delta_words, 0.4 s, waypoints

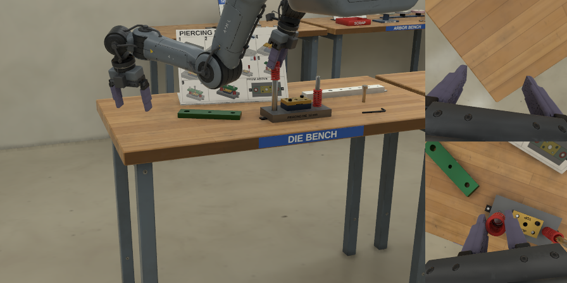R 207 375 1895, -26 94 24, 67 -1 74, 30. L -245 450 1664, 12 97 22, 89 -1 -45, 94. Base. Camera 566, 0 32 95, 100 1 0

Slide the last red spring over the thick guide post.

R right 1 down 60 near 1 tipaway 1 tipleft 2 close 30 L right 0 B500500500
